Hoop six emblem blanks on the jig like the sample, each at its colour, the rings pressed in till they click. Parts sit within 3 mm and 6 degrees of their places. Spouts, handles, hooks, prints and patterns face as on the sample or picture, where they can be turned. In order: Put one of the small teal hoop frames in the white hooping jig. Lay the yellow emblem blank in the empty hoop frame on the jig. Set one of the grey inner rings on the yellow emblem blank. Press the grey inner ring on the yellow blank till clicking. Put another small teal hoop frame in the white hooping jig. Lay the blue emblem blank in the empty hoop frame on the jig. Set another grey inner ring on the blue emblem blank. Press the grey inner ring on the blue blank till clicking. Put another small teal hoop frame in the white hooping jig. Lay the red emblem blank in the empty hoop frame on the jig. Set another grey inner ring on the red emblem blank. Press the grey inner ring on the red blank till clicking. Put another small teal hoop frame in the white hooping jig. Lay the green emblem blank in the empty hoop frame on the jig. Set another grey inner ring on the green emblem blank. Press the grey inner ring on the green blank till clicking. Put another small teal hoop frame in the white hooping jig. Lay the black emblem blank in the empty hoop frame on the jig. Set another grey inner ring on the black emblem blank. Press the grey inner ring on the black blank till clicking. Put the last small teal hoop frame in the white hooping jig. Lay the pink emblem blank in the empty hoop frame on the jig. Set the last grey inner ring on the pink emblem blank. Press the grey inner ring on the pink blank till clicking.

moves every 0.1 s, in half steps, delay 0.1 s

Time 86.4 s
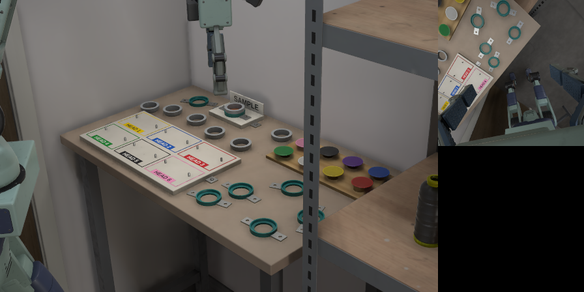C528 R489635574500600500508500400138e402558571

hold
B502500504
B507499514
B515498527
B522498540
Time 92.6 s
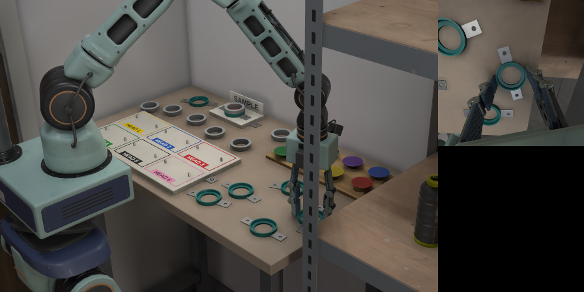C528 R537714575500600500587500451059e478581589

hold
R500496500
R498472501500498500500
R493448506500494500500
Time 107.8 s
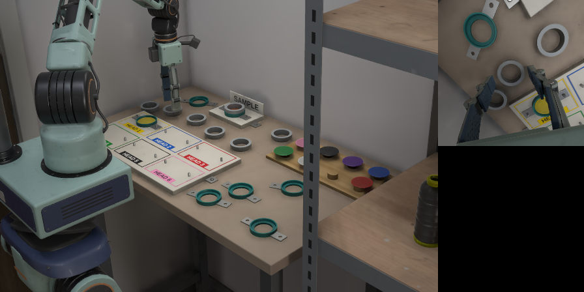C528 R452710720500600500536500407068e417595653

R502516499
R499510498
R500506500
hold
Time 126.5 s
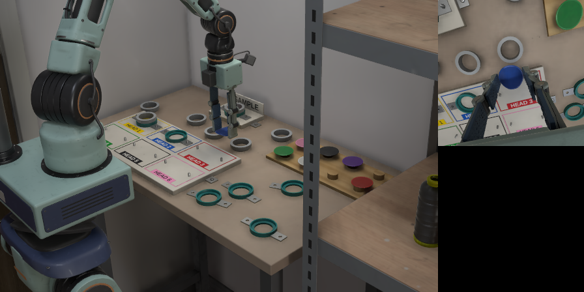C528 R488702658500600499565499424048e439570623

R401500547
R399504547502500501500
R405510546
R429520535
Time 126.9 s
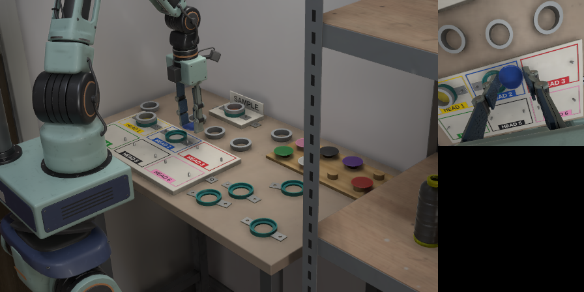C528 R466702668500600500565500424048e427568625

R452528523
R478520510
hold
hold
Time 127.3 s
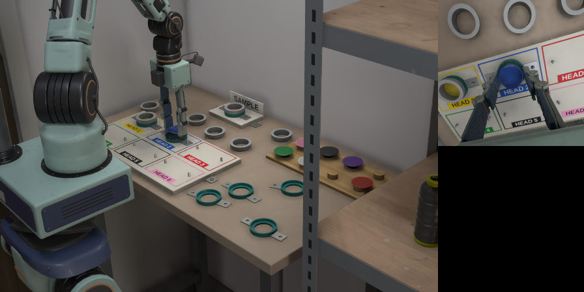C528 R457707673500600500565500424048e423569628

hold
R502506499
R502510499
R500512500
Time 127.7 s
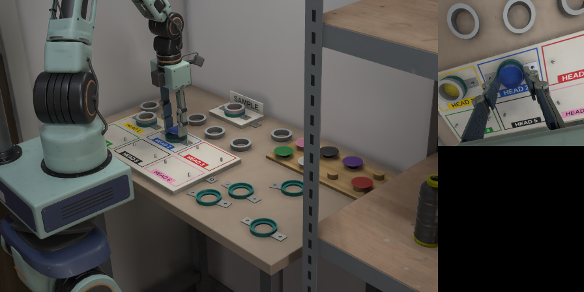C528 R458707673500600500565500424048e423569628

R500508500
hold
R500502500500500500507
R500500500
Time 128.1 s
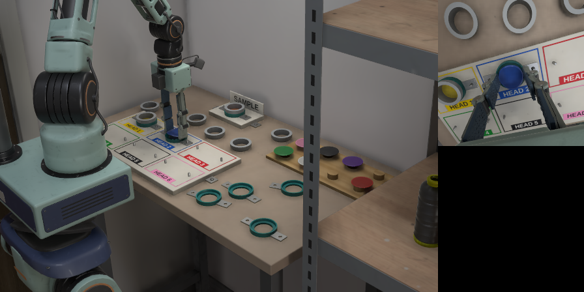C528 R458709673500600500565500424048e424570629

hold
hold
R502498501500502500500
R509482504500506500500
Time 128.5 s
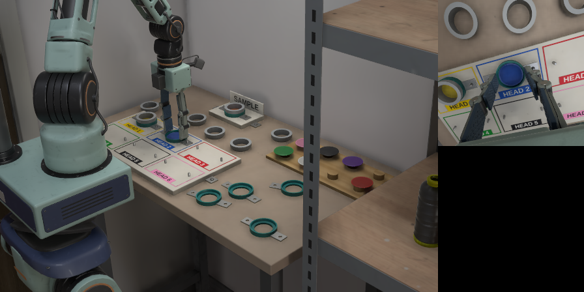C528 R458709673500600500565500424055e424570629

R522464507500512500513
R552466515500520500500
R581478526500528500500
R595498531500532500500
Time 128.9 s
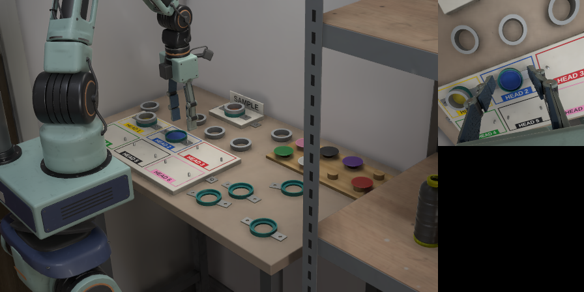C528 R466703675500600500556500417068e425569628

R591514530500530500500
R566528522500524500500
R538536513500516500500
R514524505
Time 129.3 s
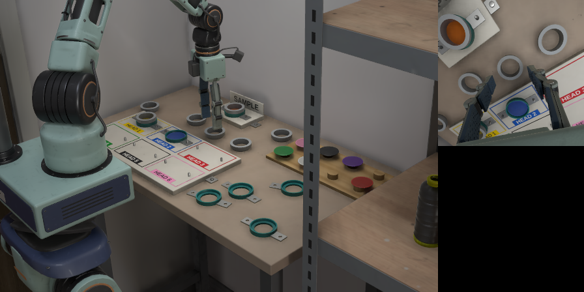C528 R482706681499600499538500408068e433578636

R502508501501502498500e494506508
R500500500
hold
R500502500
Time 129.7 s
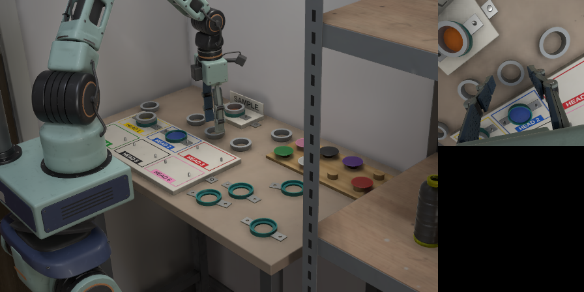C528 R484709681500600500536500407068e434580638

R498510501
R498520501
R500522500
R502518499
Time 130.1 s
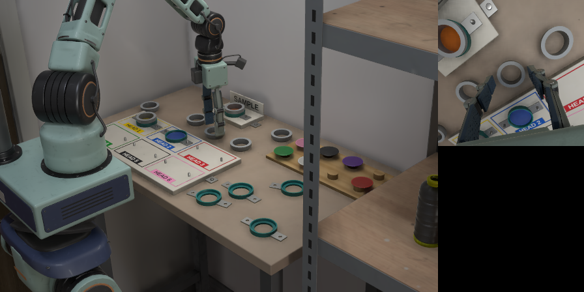C528 R483711681500600500536500407068e434581639

R502510499
hold
hold
R500500500500500500483
